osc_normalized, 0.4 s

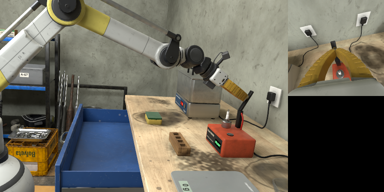R 156 -889 1092, -1 -85 -52, -100 2 0, 0. Camera -740 -381 1297, 96 -14 -23, -13 -99 8

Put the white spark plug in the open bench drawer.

[0.010, 0.379, -0.203, -0.194, 0.001, 0.001, 0.30]
